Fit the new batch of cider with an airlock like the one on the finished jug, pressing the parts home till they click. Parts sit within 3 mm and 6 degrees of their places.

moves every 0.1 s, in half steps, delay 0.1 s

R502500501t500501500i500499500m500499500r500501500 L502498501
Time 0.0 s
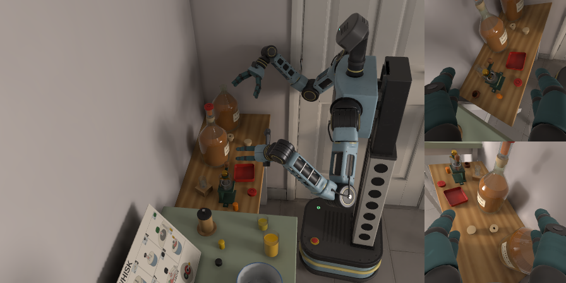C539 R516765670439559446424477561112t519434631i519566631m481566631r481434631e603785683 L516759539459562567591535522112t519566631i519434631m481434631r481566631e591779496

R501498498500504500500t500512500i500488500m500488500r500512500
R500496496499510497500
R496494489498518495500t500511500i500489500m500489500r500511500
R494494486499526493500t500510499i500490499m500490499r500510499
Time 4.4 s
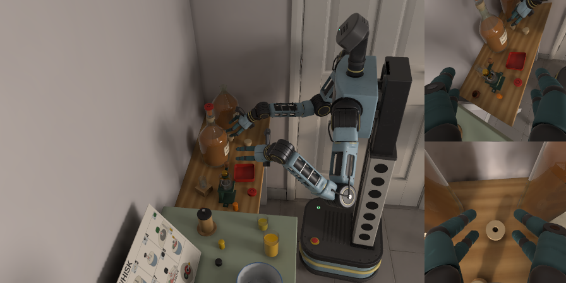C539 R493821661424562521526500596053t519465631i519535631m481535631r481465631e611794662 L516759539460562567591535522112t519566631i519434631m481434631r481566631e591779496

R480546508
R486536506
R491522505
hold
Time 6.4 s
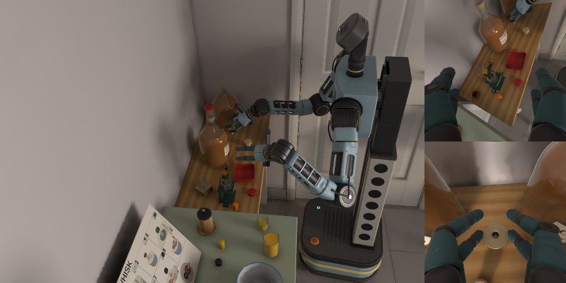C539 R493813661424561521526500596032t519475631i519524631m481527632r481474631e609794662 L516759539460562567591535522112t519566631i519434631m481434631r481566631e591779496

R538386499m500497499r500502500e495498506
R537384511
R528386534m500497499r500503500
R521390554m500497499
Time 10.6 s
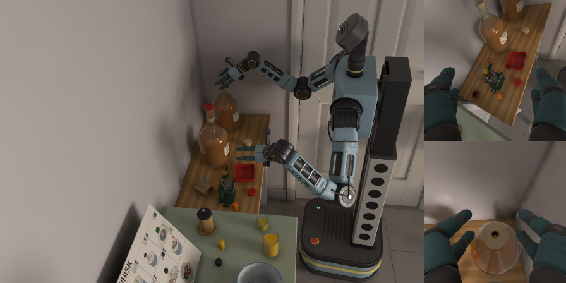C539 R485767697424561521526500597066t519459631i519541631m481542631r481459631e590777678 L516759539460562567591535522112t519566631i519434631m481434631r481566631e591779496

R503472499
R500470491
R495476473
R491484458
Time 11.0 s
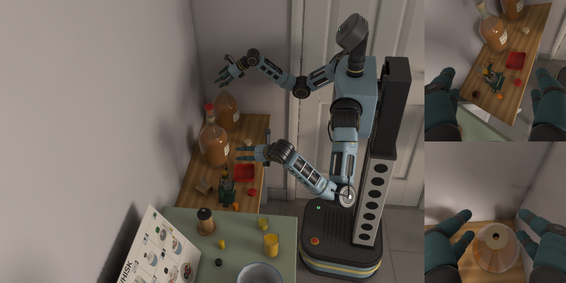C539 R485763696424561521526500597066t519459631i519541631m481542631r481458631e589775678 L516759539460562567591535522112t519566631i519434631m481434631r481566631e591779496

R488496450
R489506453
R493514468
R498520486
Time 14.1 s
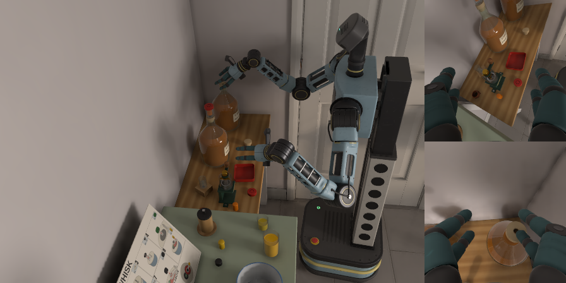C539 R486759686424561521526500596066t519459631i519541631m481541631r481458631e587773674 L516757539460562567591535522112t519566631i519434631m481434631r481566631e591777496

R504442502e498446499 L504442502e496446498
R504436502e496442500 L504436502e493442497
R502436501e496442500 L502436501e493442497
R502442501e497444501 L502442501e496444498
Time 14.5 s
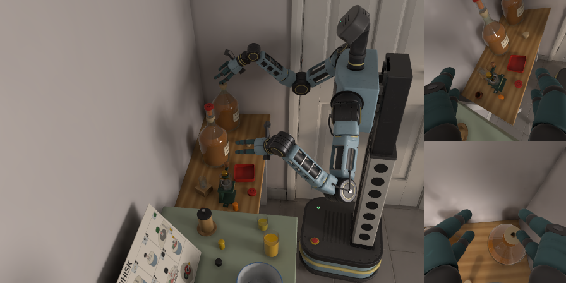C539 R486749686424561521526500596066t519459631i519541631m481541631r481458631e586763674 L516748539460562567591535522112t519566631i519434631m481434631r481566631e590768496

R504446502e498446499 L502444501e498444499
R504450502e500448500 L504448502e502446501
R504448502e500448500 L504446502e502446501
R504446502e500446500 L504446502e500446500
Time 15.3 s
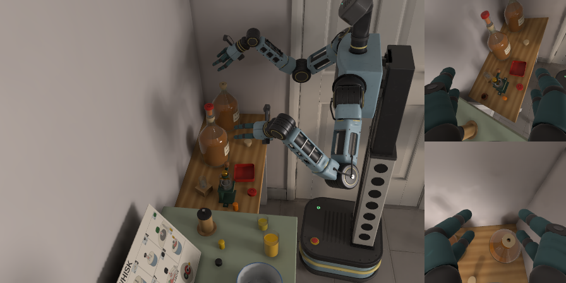C539 R486731686424561521526500596066t519459631i519541631m481541631r481458631e587745674 L516729539460562567591535522112t519566631i519434631m481434631r481566631e591749496

R504444502e497444501 L504444502e498446499
R504446502e500446500 L504446502e500446500
R504448502e500446500 L504446502e500446500
R504452502e503448499 L502452501e504448502
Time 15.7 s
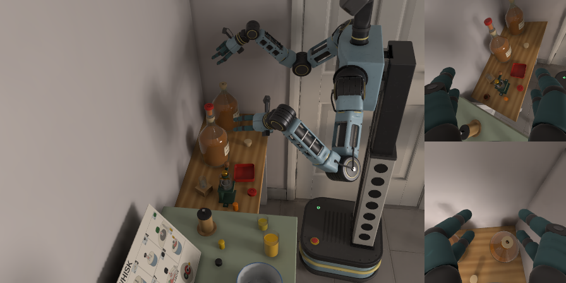C539 R486722686424561521526500597066t519459631i519541631m481541631r481458631e587736674 L516720539460562567591535522112t519566631i519434631m481434631r481566631e591740496

R504460502e504454500 L502460501e506454505
R504474502 L504474502e505470504
hold
hold
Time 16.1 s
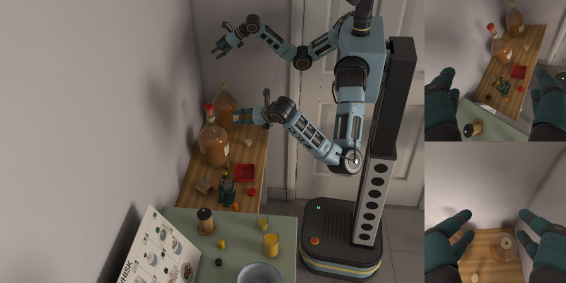C539 R486716686424561521526500596066t519459631i519541631m481541631r481458631e587730674 L516714539460562567591535522112t519566631i519434631m481434631r481566631e592734497

hold
hold
B501502505
R504496502 B502506515
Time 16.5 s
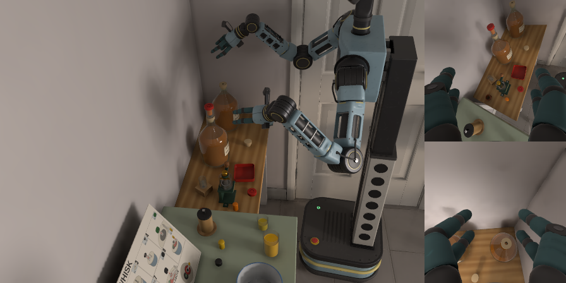C539 R486716686424561521526500597066t519459631i519541631m481541631r481458631e587730673 L516714539460562567591535522112t519566631i519434631m481434631r481566631e592734496

B503512527
B505517538
B506521548
B507525558
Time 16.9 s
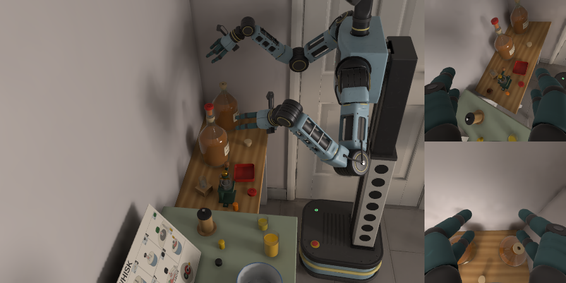C539 R478715672422561515519500598067t519459631i519541631m481541631r481458631e579730666 L518714527455562564589536528112t519566631i519434631m481434631r481566631e596734489

B507528566
B508531572
B508533576
B508534578
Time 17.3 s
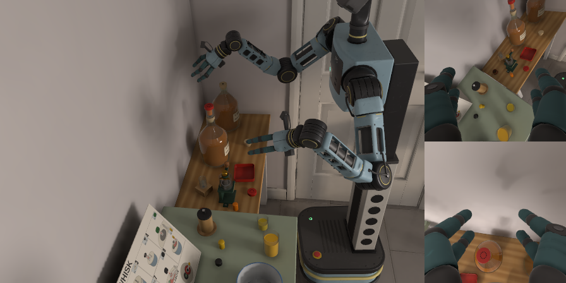C539 R460715629421561500500500600067t519459631i519541631m481541631r481458631e561730643 L527714495444562554582535545112t519566631i519434631m481434631r481566631e611734473

B508535580
R504498502 B509534579
B509533576
B508531571
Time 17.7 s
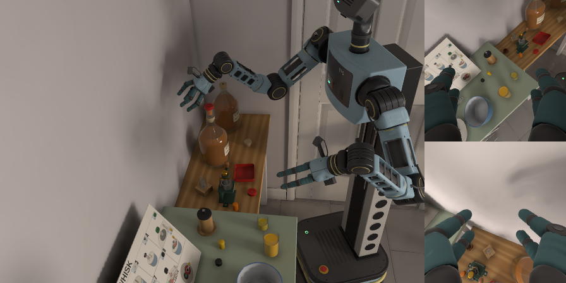C539 R450715573423561482477500597067t519459631i519541631m481541631r481458631e545730611 L547714458433562540569535563112t519566631i519434631m481434631r481566631e633734457

B507529566
B506525558
B506521549
B505516539
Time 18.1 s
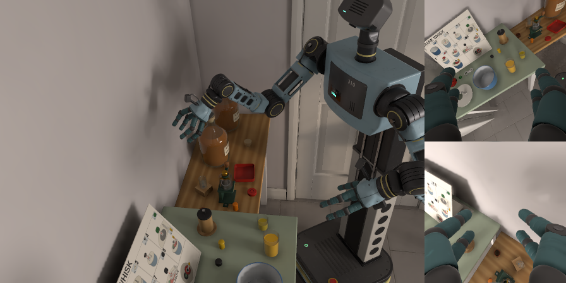C539 R453715521429561466457500590067t519459631i519541631m481541631r481458631e537730576 L572714429426562524554535576112t519566631i519434631m481434631r481566631e658734447

B503512528
B502507516
hold
hold
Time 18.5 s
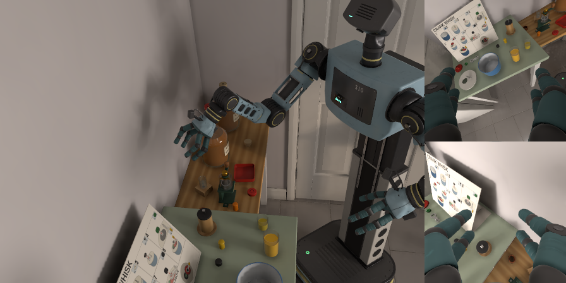C539 R456715504431561461451500587067t519459631i519541631m481541631r481458631e536730568 L581714421424562519549535580112t519566631i519434631m481434631r481566631e665734445

hold
hold
hold
R507510519500498500500t500504500i500496500m500496500r500504500
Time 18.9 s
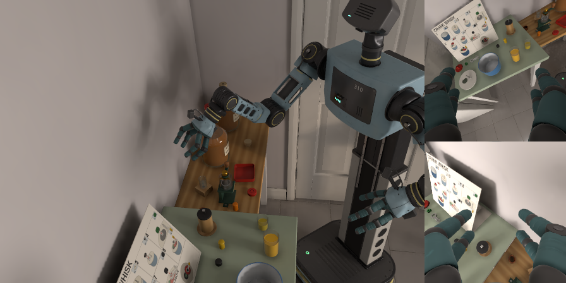C539 R456715505431561461451500587067t519459631i519541631m481541631r481458631e536730568 L581714422424562519549535580112t519566631i519434631m481434631r481566631e665734445

R509526542500496500500t500505500i500495500m500495500r500506500
R512546572502492501500t500505500i500495500m500495500
R515562594502490501500t500505500i500495500m500495500r500505500
R515572607502490501500t500505500i500495500m500495500r500505500
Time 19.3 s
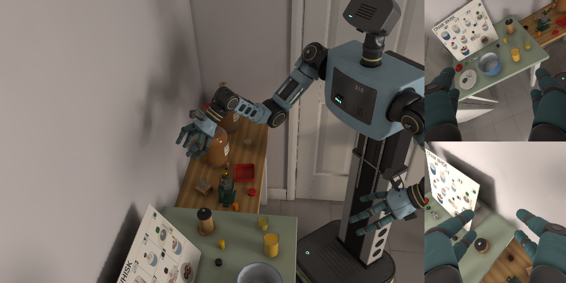C539 R457720512432561459448499585058t519463631i519537631m481537631r481463631e540737575 L581714421424562519549535580112t519566631i519434631m481434631r481566631e665734445

R515578612502488501500t500510499i500484498m500484498r500516498
R514578613503488499500t500502500i500497500m500497500r500503500
R512580614503488499500t500513498i500481496m500481496r500519496
R512580614504488497500t500497501i500505501m500505501r500495501
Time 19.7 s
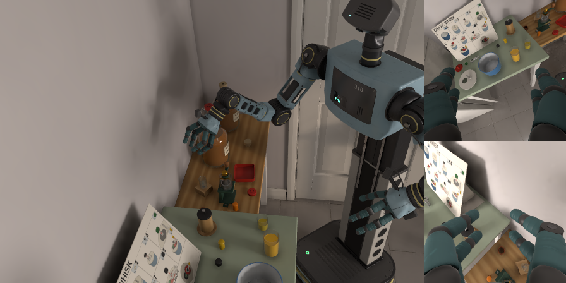C539 R460734530435562455442498582042t519470631i519528631m481528630r481472630e549745591 L581714422424562519549535580112t519566631i519434631m481434631r481566631e665734445

R509580615504486497500
R509578615504486497500e549510588
R506578616502486496500t500497500
R504578615502486496500i500502500
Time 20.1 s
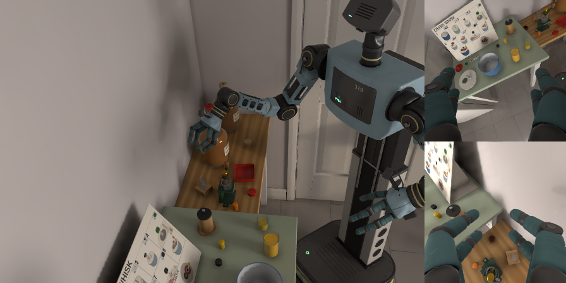C539 R462747549440563451436498576047t519468632i519531631m481531631r481469631e558748606 L581714422424562519549535580112t519566631i519434631m481434631r481566631e665734445

R503578614503486495500
R502580612503486495500
R500584606503486495500
R499586586503488495500
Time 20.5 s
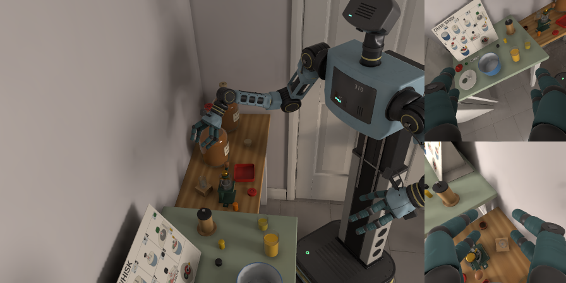C539 R462761568446565447429499571048t519468631i519532631m481532631r481468631e563747616 L581714422424562519549535580112t519566631i519434631m481434631r481566631e665734445

R498590559503490495500
R495600529
R495612506
R495618493
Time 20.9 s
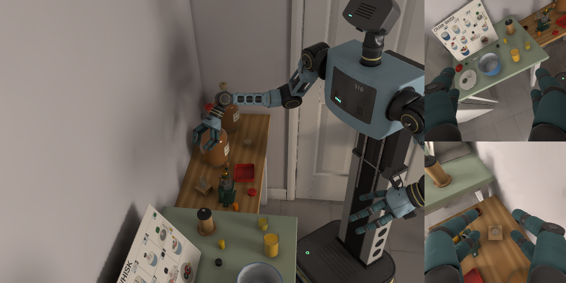C539 R461777577451567444425501566048t519468631i519532631m481532631r481468631e564747616 L581714422424562519549535580112t519566631i519434631m481434631r481566631e665734445

R496616489
R496606489
R495594491
R497578492
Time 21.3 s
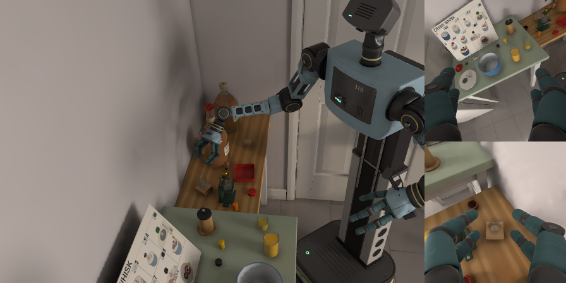C539 R460794576451567444425501566048t519468631i519532631m481532631r481468631e563748612 L581714422424562519549535580112t519566631i519434631m481434631r481566631e665734445

R499564493
R500540496
R501520498
hold
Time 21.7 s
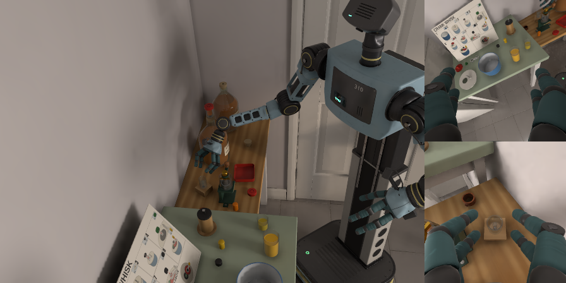C539 R459807575451567444425500566048t519468631i519532631m481532631r481468631e560748608 L581714422424562519549535580112t519566631i519434631m481434631r481566631e665734445

hold
hold
R497508496
R493518488
R487534481
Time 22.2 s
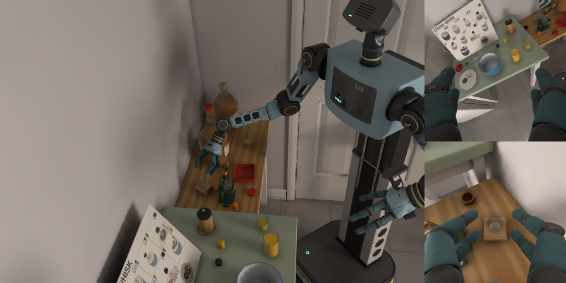C539 R459808574451567445425500566048t519468631i519532631m481532631r481468631e560748608 L581714422424562519549535580112t519566631i519434631m481434631r481566631e665734445

R483542476
R484544479
R485540481502500501500
R489532486
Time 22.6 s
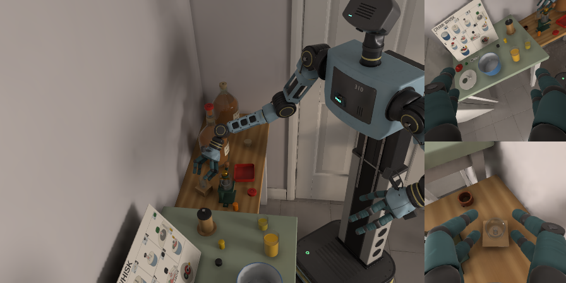C539 R456815570451567444425500566048t519468631i519532631m481532631r481468631e552746602 L581714422424562519549535580112t519566631i519434631m481434631r481566631e665734445

R492524489
R495512493
hold
hold
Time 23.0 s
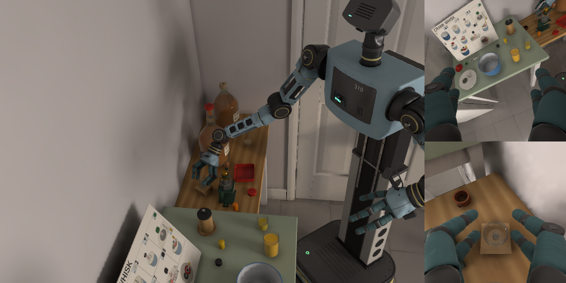C539 R455819568451567445425500566048t519468631i519532631m481532631r481468631e549745599 L581714422424562519549535580112t519566631i519434631m481434631r481566631e665734445

R502500501t500506500i500494500m500494500r500506500
Rt500512500i500488500m500488500r500512500
Rt500504500i500497500m500497500r500503500
Rt500511497i500482495m500482495r500518495
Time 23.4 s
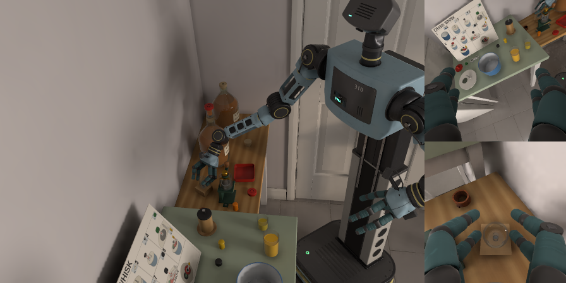C539 R455819568451567445425500566039t519473631i519528631m481528631r481472631e548745599 L581714422424562519549535580112t519566631i519434631m481434631r481566631e665734445

Rt500524490i500464483m500463483r500536483
Rt500536480i500450464m500449464r500551464
Rt500530481i500459467m500449461r500551461
Rt500487506i500519508m500498501r500502501
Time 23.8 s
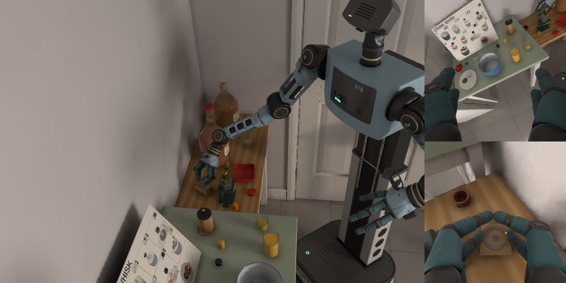C539 R455819568451567445425500566000t519492625i519502623m481522630r481478630e548745599 L581714422424562519549535580112t519566631i519434631m481434631r481566631e665734445

R501496503m500498501r500502501
R502484501t500487506i500520509m500497501
R502470501m500495500r500505500
R504458502m500494500
